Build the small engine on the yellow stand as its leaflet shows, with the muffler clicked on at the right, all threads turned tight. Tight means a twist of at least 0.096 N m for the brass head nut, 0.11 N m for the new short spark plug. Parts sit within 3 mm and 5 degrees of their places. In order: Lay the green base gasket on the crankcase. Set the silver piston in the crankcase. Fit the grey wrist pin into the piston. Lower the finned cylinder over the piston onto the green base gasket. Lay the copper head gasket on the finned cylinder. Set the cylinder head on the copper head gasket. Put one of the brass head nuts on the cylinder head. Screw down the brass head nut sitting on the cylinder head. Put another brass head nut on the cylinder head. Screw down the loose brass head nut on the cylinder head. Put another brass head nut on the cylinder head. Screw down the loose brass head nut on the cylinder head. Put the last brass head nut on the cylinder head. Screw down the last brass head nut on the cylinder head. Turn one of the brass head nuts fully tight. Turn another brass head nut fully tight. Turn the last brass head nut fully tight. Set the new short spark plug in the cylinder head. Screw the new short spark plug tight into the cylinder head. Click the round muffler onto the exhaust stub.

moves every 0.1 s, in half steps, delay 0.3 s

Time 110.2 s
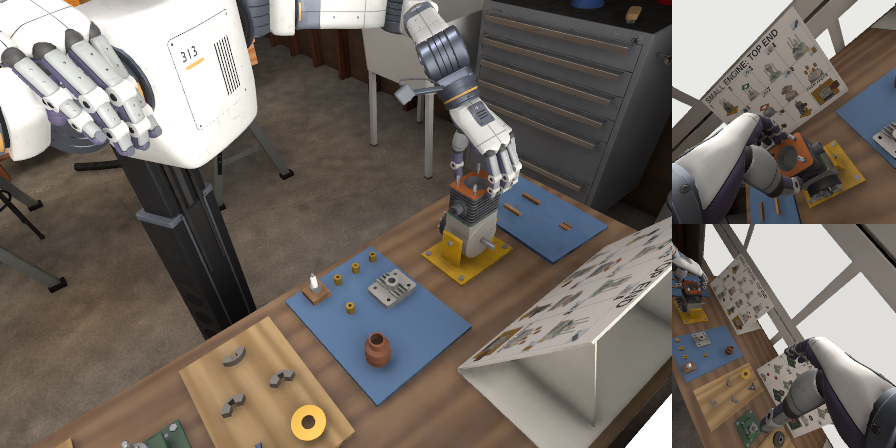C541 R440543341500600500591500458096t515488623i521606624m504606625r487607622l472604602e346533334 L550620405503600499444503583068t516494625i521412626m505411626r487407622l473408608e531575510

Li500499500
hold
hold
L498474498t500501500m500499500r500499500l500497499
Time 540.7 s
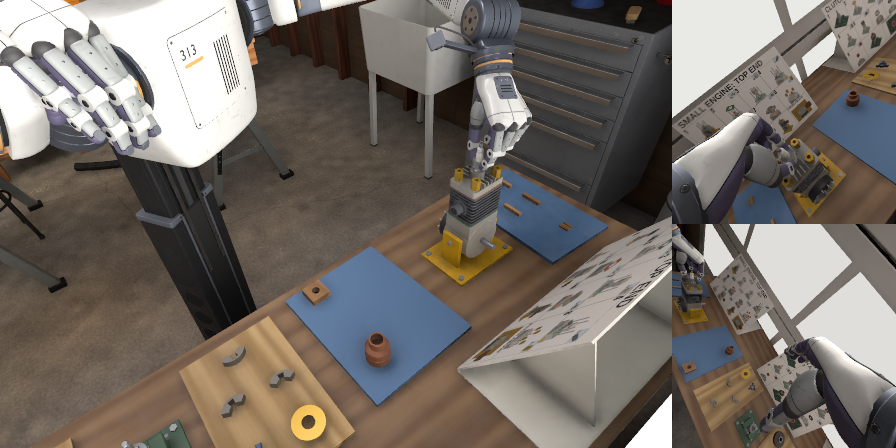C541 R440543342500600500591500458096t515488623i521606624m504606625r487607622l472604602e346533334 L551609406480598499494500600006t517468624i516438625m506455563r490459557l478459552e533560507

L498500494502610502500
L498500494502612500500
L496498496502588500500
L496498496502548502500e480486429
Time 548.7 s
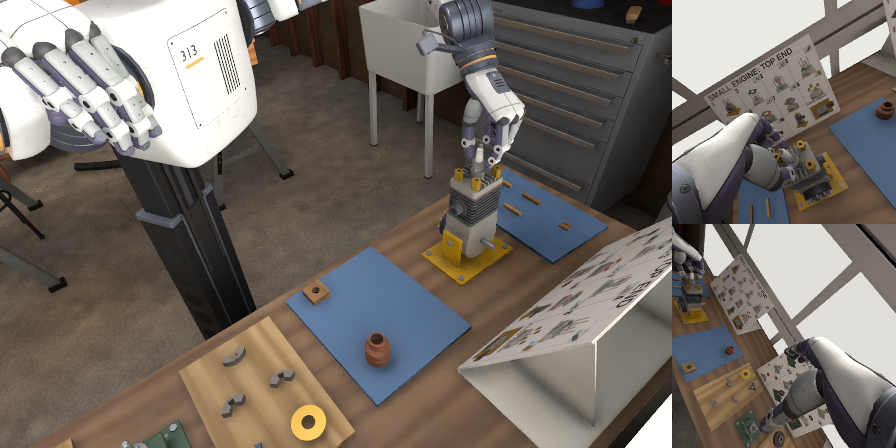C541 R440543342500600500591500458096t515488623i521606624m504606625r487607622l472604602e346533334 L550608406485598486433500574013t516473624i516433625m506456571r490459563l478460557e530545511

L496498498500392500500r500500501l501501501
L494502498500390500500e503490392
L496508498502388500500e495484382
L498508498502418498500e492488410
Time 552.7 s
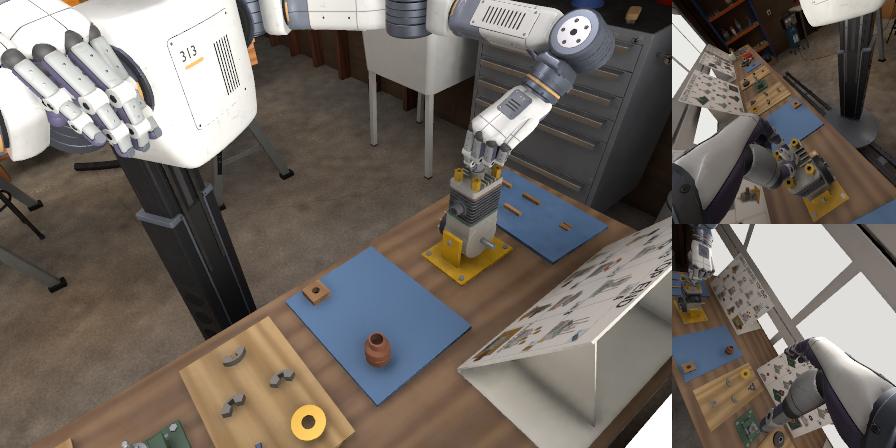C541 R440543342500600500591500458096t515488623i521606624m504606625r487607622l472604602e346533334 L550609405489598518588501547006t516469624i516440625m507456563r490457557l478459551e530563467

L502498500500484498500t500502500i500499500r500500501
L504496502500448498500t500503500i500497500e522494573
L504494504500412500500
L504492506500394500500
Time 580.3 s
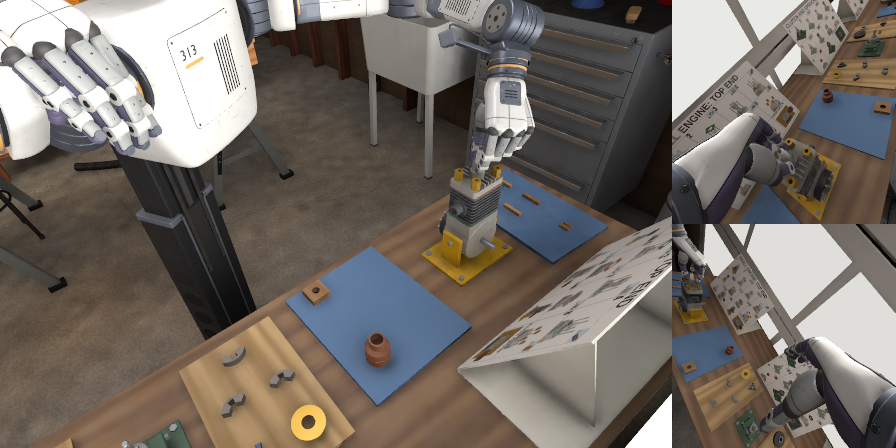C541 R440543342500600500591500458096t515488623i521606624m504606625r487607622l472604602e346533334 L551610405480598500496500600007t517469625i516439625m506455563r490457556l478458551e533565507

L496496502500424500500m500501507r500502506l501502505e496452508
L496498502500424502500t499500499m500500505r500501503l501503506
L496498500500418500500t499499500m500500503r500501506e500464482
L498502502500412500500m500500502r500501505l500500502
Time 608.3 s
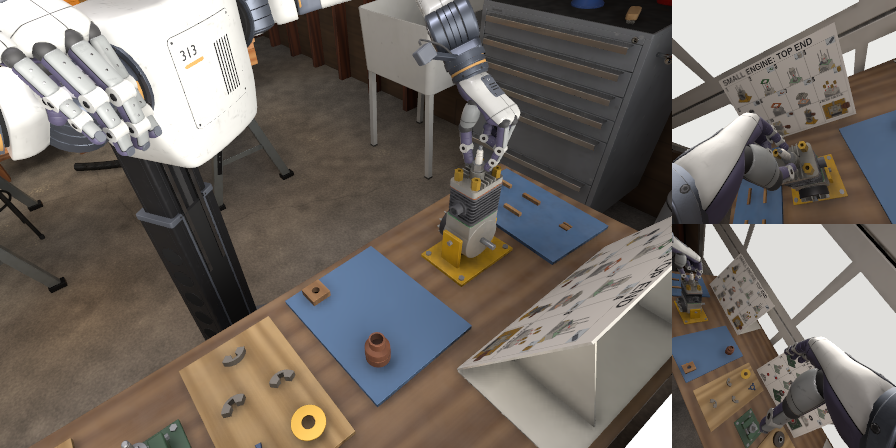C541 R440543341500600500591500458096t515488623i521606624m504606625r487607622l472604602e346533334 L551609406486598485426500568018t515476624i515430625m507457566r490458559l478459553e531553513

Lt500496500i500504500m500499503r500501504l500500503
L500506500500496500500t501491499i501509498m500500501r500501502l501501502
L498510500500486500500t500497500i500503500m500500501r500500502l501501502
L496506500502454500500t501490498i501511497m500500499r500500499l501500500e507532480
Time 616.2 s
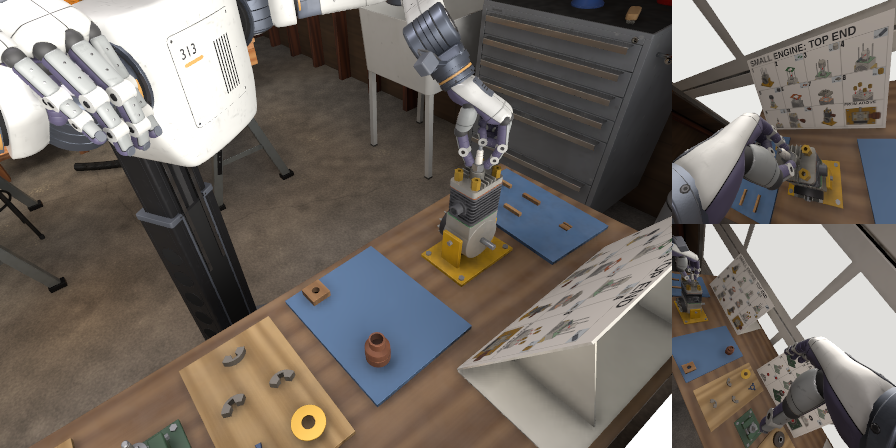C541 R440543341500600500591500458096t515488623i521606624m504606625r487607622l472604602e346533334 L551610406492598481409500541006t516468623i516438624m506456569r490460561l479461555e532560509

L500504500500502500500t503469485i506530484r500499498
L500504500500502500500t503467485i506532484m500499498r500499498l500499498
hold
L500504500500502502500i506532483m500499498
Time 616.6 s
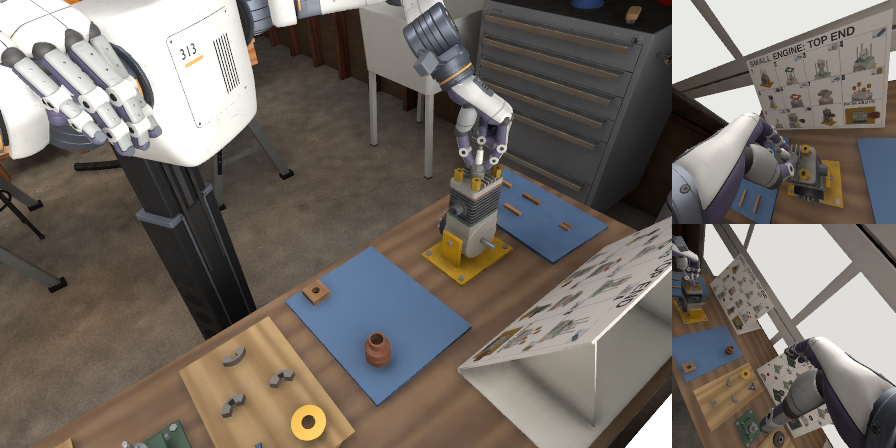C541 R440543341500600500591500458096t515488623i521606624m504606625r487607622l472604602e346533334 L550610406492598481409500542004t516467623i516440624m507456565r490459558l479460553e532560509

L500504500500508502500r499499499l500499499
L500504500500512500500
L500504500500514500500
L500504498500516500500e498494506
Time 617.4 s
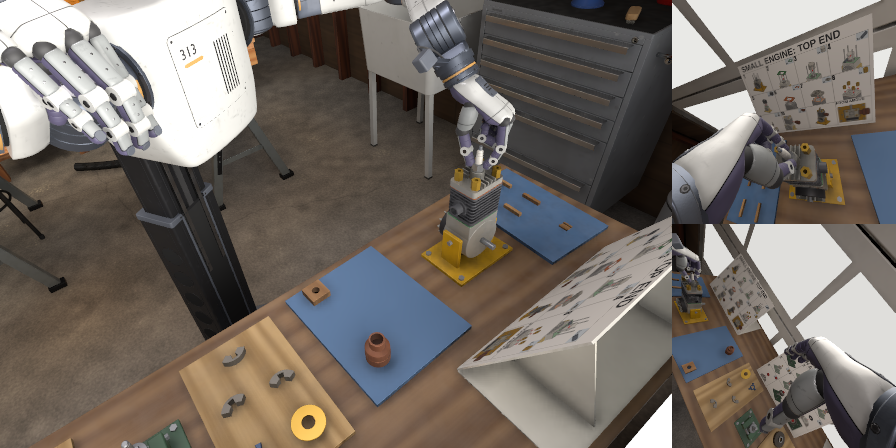C541 R440543342500600500591500458096t515488623i521606624m504606625r487607622l472604602e346533334 L551610406489598482416501555004t518467623i516440624m507455562r490458556l478458551e532559512

L498504498500516500500
L498502498500516500500
L498502496502516502500t499468485i507533483
L498502496502518500500
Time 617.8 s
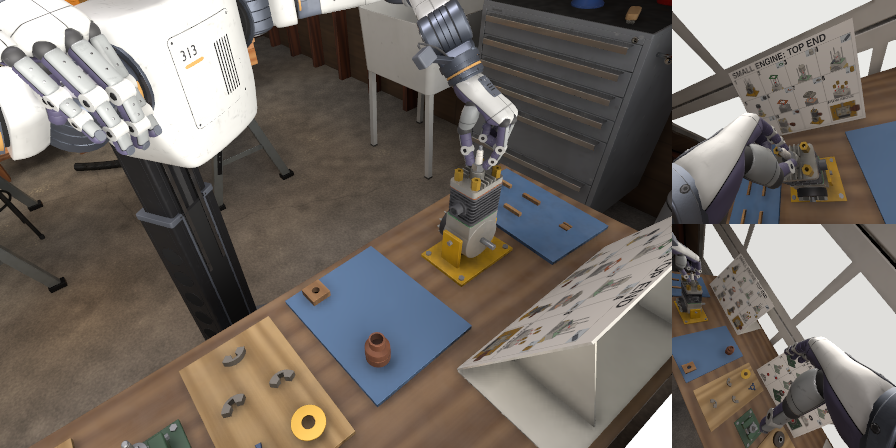C541 R440543342500600500591500458096t515488623i521606624m504606625r487607622l472604602e346533334 L551610406488598483422501562004t519467623i516440624m507455562r490458556l478458551e532560513

L498502496500518500500
L498504498498518500500
L498504498500516502500t498467484
L496502496500516502500
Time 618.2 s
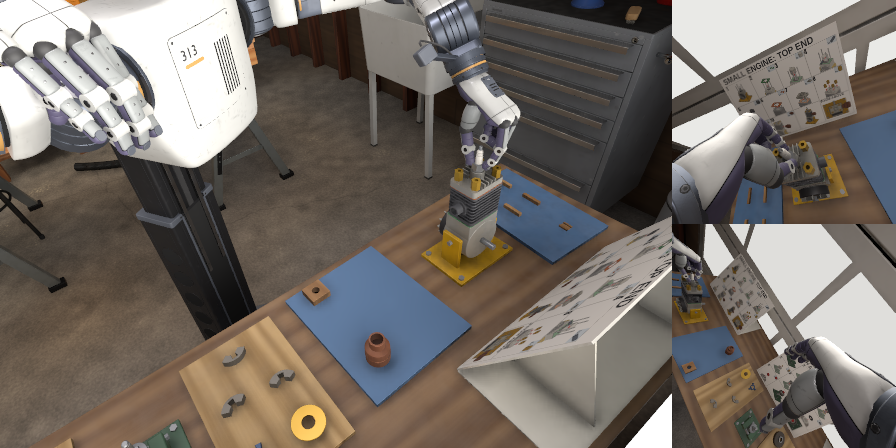C541 R440543342500600500591500458096t515488623i521606624m504606625r487607622l472604602e346533334 L551610406485598485430500571005t519467623i516440624m507455562r490458556l478458551e532560513

L496502496500518500500
L496504498500518500500
L496504498500518500500t497467484i507533482
L496502496500516500500
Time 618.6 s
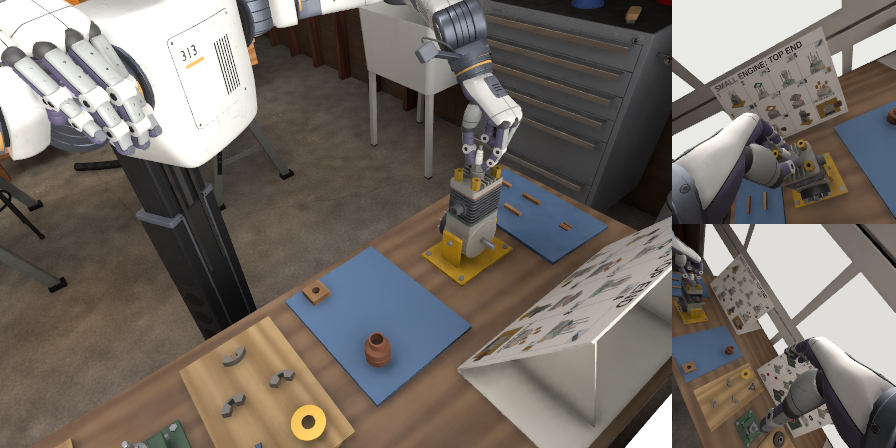C541 R440543342500600500591500458096t515488623i521606624m504606625r487607622l472604602e346533334 L551610406484598487438500579004t519467623i516440624m507455562r490458556l478458551e531561514

L496502498500512500500
hold
Lt496468484
hold
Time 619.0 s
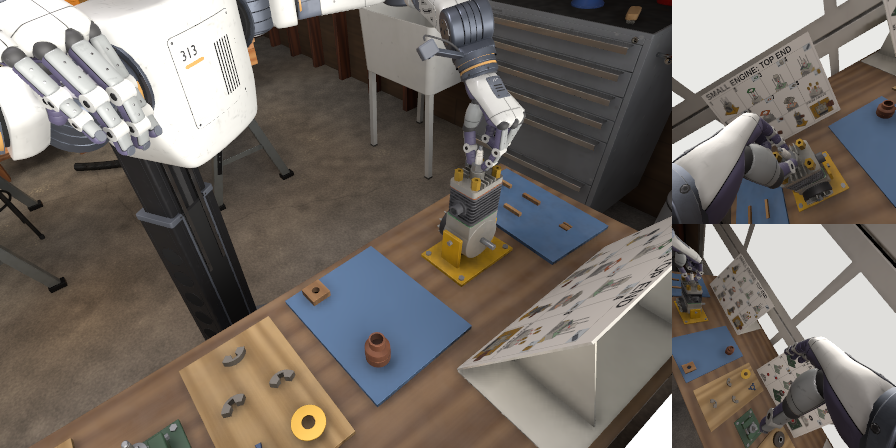C541 R440543342500600500591500458096t515488623i521606624m504606625r487607622l472604602e346533334 L551610406483598488445501583004t519467623i516440624m507455562r490458556l478458551e531562514

L496502498502500502500t497475490i505526488
L496504498502492502500t498491497i502509497
L498504498500484500500t500501500i500499500e500490498
L498502500500482500500t500503500i500497500
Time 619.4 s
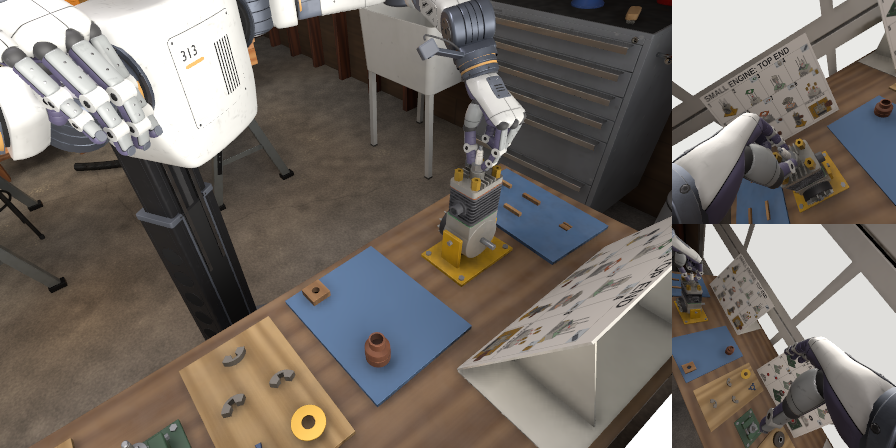C541 R440543342500600500591500458096t515488623i521606624m504606625r487607622l472604602e346533334 L551610406483598488445500583005t519467623i516440624m507455562r490458556l478458551e531562514

L498500500500484500500t500504500i500495500
L500496500500486500500t498508500i500492500m500501505r500500503l500502504
L500492500500490500500t497507501i499493501m500501506r500501504l500501503
L500492502500494500500t497504501i499497501m500500507r500502507l501502505
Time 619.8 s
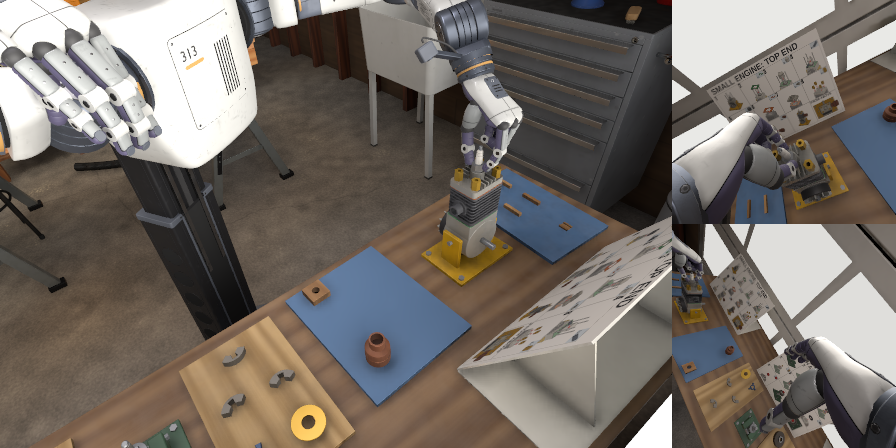C541 R440543341500600500591500458096t515488623i521606624m504606625r487607622l472604602e346533334 L551610406484598486435500576011t519471623i516435624m507455563r490458556l478458551e531560514

Li500499501m499500506l501500503
Lt499500500m499500505r500499503l500500503
Lm500501503r500500502l500500502
L500502498t499499500i500501500m500500502r500501503l501501503
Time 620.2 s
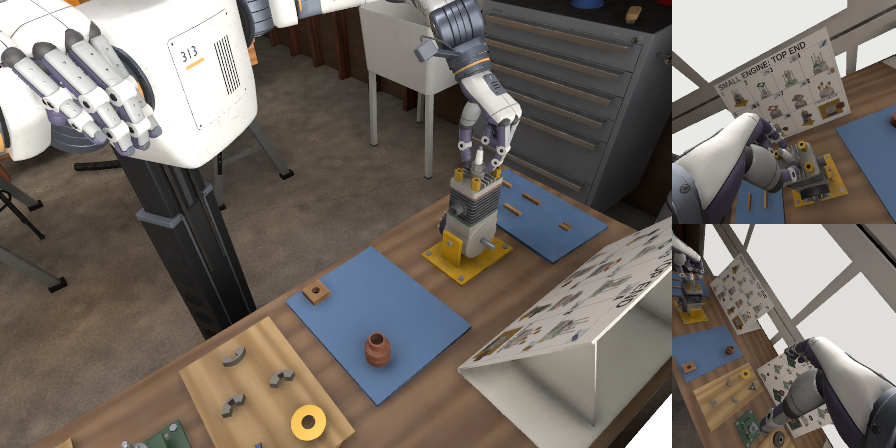C541 R440543342500600500591500458096t515488623i521606624m504606625r487607622l472604602e346533334 L551609406485598486432500573019t516477624i515429626m506456571r490460563l478460556e531559514

L500506500500496500500t500490498i501510498m500500501r500501501l501501501
L500508500500492500500t500497500i500503500r500500501l501501501
L500508502502486500500t501487497i501513497m500500499r500500499l500500499
L498502500502484500500t500503501i499498501m500500501r500500501l500500501
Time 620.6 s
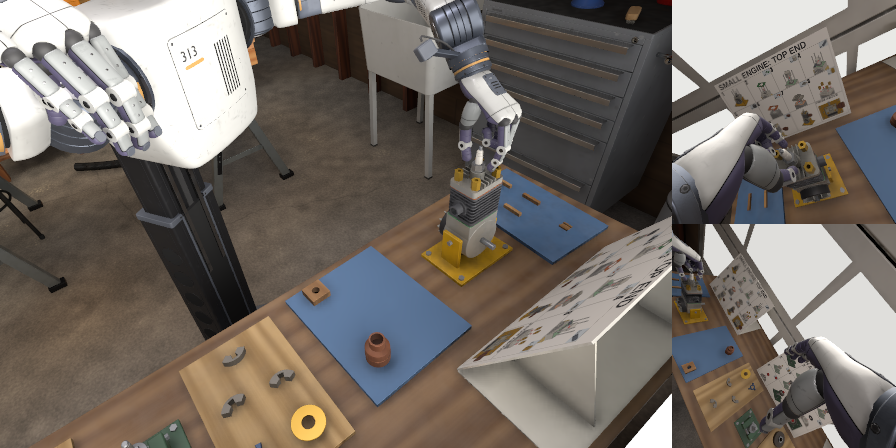C541 R440543341500600500591500458096t515488623i521606624m504606625r487607622l472604602e346533334 L551609406485598485430500572011t515472624i516434625m506457574r490460566l479461559e531560514

L498500500500490500500
Lt499506501i499495501
Lt500502501
hold
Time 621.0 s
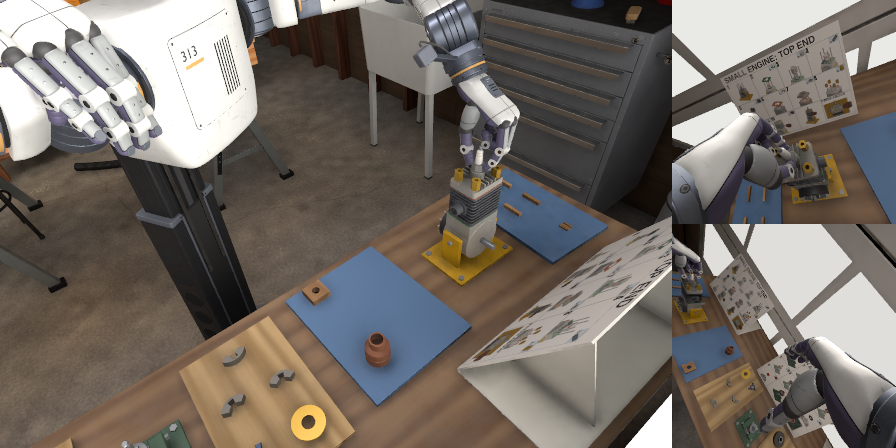C541 R440543341500600500591500458096t515488623i521606624m504606625r487607622l472604602e346533334 L551610406486598485425500566011t515472624i515434625m506457574r490460566l478461559e532560513

Lt500494500i500506500
Lt500493500
L500502498t500493500i501506500
L500502498500502500500t500495500i500503500
Lt500492497i501509497m500500499r500500499
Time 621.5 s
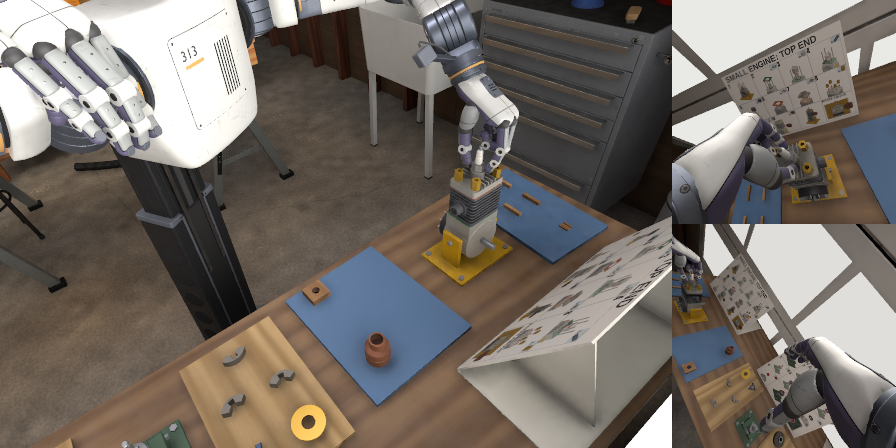C541 R440543341500600500591500458096t515488623i521606624m504606625r487607622l472604602e346533334 L551610406486598485425500566008t515470625i515437626m506457575r490460567l478461560e532560513

L502502500500502500500t503478491i504523491m500500497r500500497l501500498
L502502500500502500500t504465483i507534482
L500500500500506500500t505462481i507536480m500500497r500500497l501500497
L500498498500512500500m500500497r500500497
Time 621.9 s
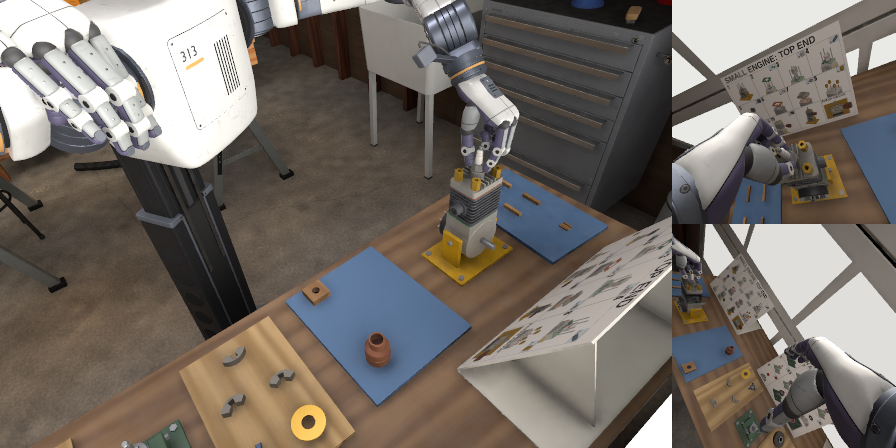C541 R440543342500600500591500458096t515488623i521606624m504606625r487607622l472604602e346533334 L551610406486598485425500567005t515468625i515439626m506457574r490460566l478461560e532560513

L500498498500516500500m500500497r500500497l501500497
L500498498498516500500m500500497r500500497
L500498498498516500500m500500497r500500497l500500498
L500498498500516500500m500500497r500499497l500500498
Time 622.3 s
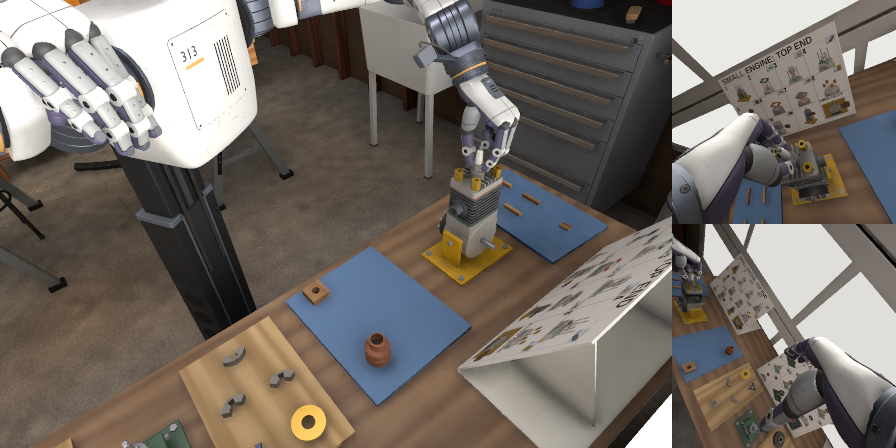C541 R440543341500600500591500458096t515488623i521606624m504606625r487607622l472604602e346533334 L551610406485598486429500571004t516467624i516440625m506456570r490460562l479461556e532560513

L498498498500516500500e500496498
L498498498500516500500t502463481m500500497r500499498l500499498
L498498498500516500500
L498498496500516500500
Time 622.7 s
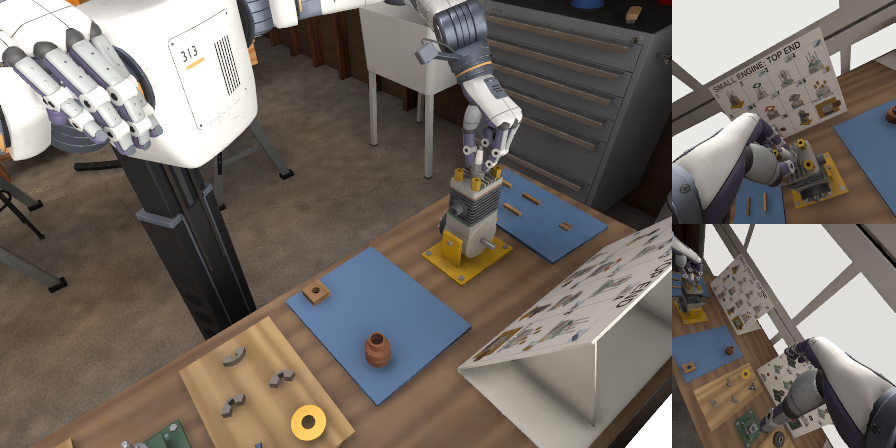C541 R440543342500600500591500458096t515488623i521606624m504606625r487607622l472604602e346533334 L551610406484598487439500579004t518467624i516440625m506456566r490460558l479461553e531561514

L496498496500518500500t500463481m500499498r500499499l500499499
L496498496500518500500
L496498496500518502500
L496498496500516502500t498463481r499499499l500499499
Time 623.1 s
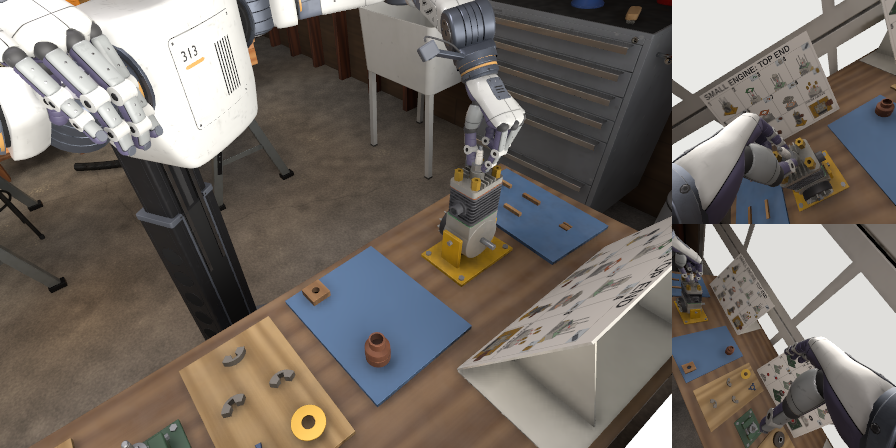C541 R440543342500600500591500458096t515488623i521606624m504606625r487607622l472604602e346533334 L551610406483598489448500585004t520467624i516440625m506456564r490459557l478460552e532561514

L494498496500516500500
L494498498500518500500
L494498498500518502500t495463481i507536480r500499500
L494498496500516502500
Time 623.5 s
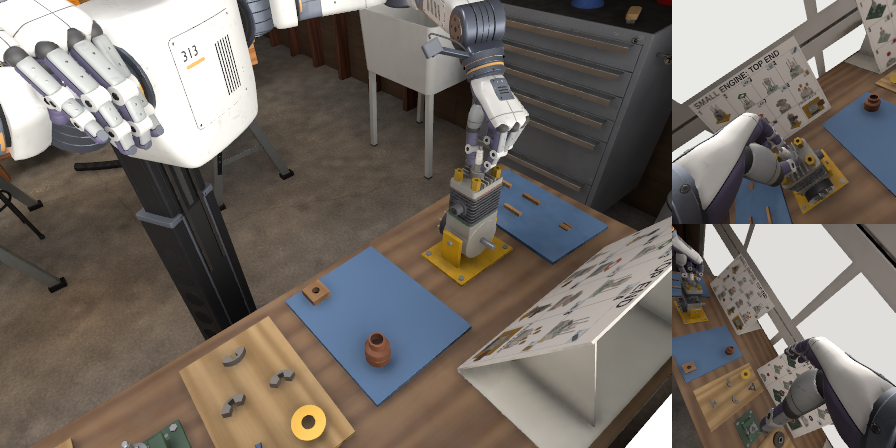C541 R440543342500600500591500458096t515488623i521606624m504606625r487607622l472604602e346533334 L551610406481598491456500590004t521467624i516440625m507455562r490458556l478458551e532562513

L492498496500512500500
L492498498
hold
Lt492463481
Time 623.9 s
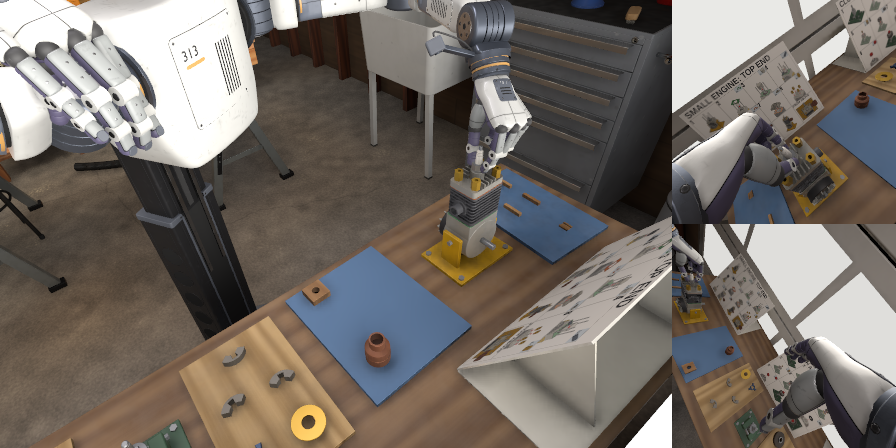C541 R440543342500600500591500458096t515488623i521606624m504606625r487607622l472604602e346533334 L551610406481598492466501594004t522467624i516440625m507455562r490457556l478458550e532564512

L492498498502500502500t497472488i505528486
L492498498502492502500t497490497i502510497
L494498498502484502500t500501500i500499500e500484504
L494498500500482500500t500503500i500497500
L494496500500484500500t500504500i500495500
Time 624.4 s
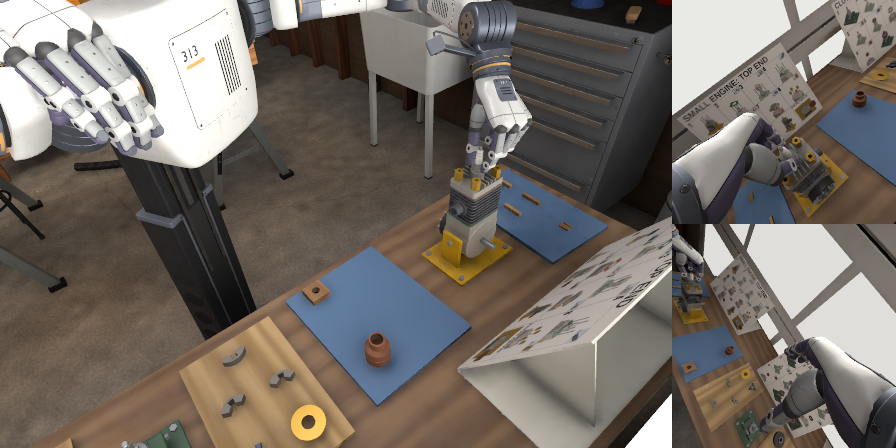C541 R440543342500600500591500458096t515488623i521606624m504606625r487607622l472604602e346533334 L552610406481598492464500593005t523468624i516440625m507455562r490457556l478458550e532564512

L498494502500488500500t496509500i499490500m500501505r500502503l501502504
L502492502502490500500t494507500r500502506l500501503
Li500496500m500500506r500501504l501502505
L500498500500498500500t496501500m500500506r500500502
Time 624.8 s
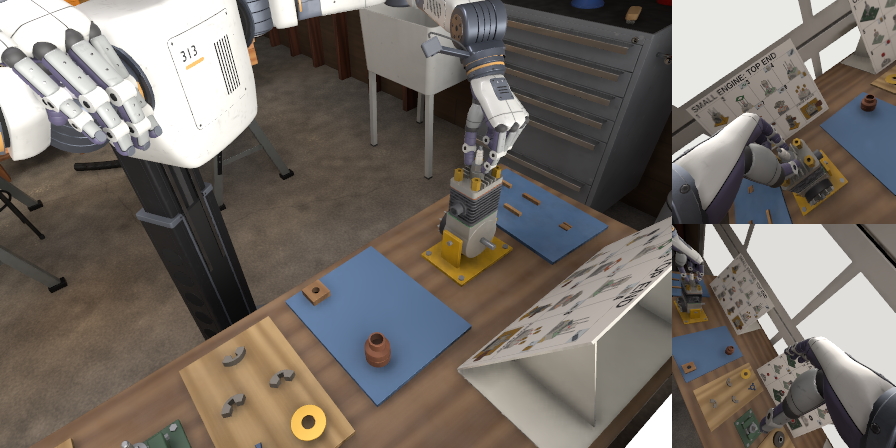C541 R440543341500600500591500458096t515488623i521606624m504606625r487607622l472604602e346533334 L550609406482598490454500589014t522473625i515433625m507456564r490458557l478459551e532561513

Lt498500500m500500506r500500502l500500502
Lm500501504l500500502
Lm500500501r500500502
Lt499503501i500495501m499500504r500500502
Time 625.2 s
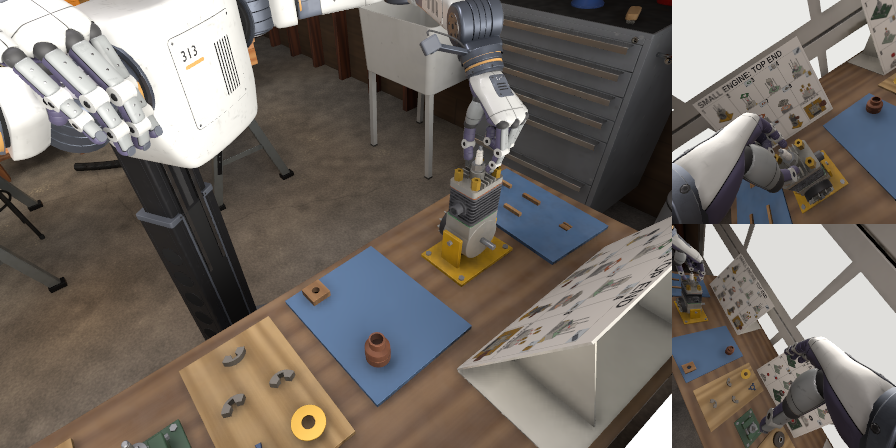C541 R440543342500600500591500458096t515488623i521606624m504606625r487607622l472604602e346533334 L551609406482598490452500588020t516477624i515429625m507456571r490459561l479461556e532560513

Lt499514502i502484502m499496521r500500502l500500502
Lt499526501i505474501m498475543r500500502
Lt500529498i507473498m498452544
Lt500520496i506482497m500444527r500501501l501500501
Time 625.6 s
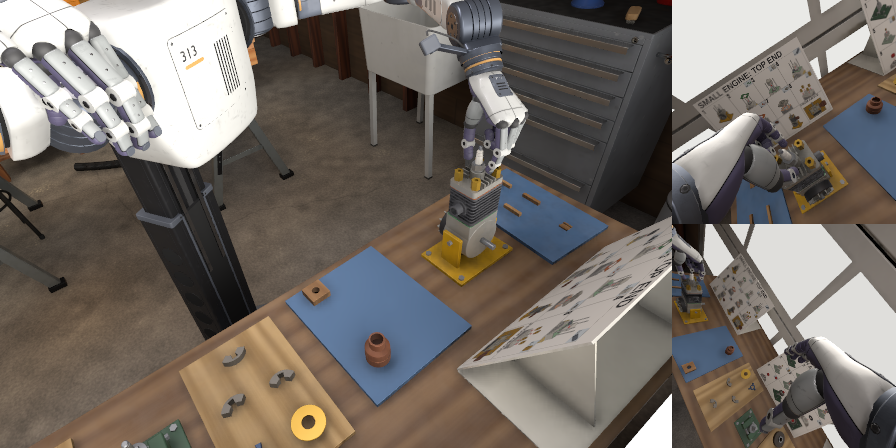C541 R440543341500600500591500458096t515488623i521606624m504606625r487607622l472604602e346533334 L551609406482598490452500588035t515486626i516417627m506456588r490459564l478461558e532560513

Lm502464507r500501501
Lt500504499m502481500
Li501499500m501493500
hold
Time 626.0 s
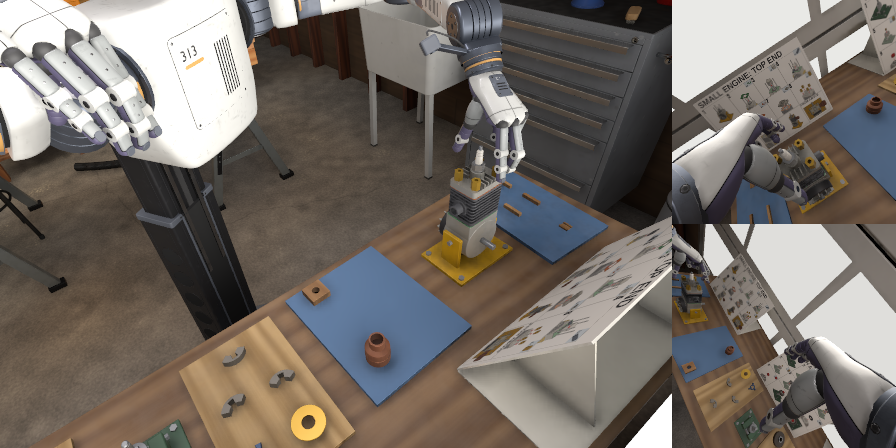C541 R440543341500600500591500458096t515488623i521606624m504606625r487607622l472604602e346533334 L551609406482598490452500588096t515511623i523395624m505399625r490460566l479461560e532560513

hold
L500470500t500495501i500505501m500506500
L496444496498498502500t500489501i500512501m500512500
L477446477490488508500t500485501i500511500m500512500
